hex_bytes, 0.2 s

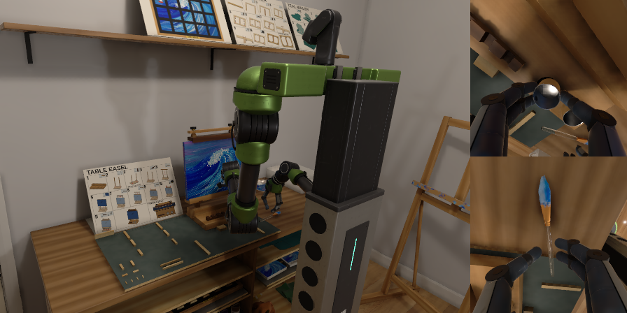R 223 711 1463, -6 100 -7, 78 0 -62, 20, tips 0 -19 145, 12 18 147, -12 18 147. L 34 699 1422, 3 100 0, 22 0 98, 32, tips 0 24 145, 12 -25 146, -12 -24 146. Base. Camera 773, 2 29 96, 100 -6 0

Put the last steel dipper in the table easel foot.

800800800800800800D658008008008008008008008008007FB807833800800800DF3800800800800800800800800800800800800
